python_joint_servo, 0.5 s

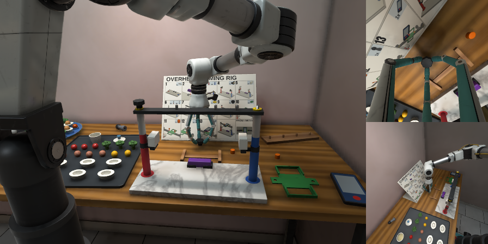R joints 62 51 -83 80 -105 72 19, 537 -290 833, 0 0 -100, -98 -18 0, 28, tips 0 -21 199, 18 10 199, -17 10 199. Torso joints 473. Base. Camera -346 -366 1253, 92 15 -35, 14 -99 -5
arm.servo_j([1.091, 0.896, -1.452, 1.388, -1.830, 1.258, 0.332])
arm.gripper.move(0.028)
arm.move_thumb(0.000, -0.021, 0.199)
arm.move_index(0.018, 0.010, 0.199)
arm.move_middle(-0.017, 0.010, 0.199)
torso.move(0.473)
base.move(0.000, 0.000, 0.000)

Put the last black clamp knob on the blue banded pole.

arm.servo_j([1.210, 1.106, -1.438, 1.646, -1.753, 1.387, -0.447])
arm.gripper.move(0.013)
arm.move_thumb(0.000, -0.011, 0.196)
arm.move_index(0.005, 0.003, 0.195)
arm.move_middle(-0.004, 0.002, 0.195)
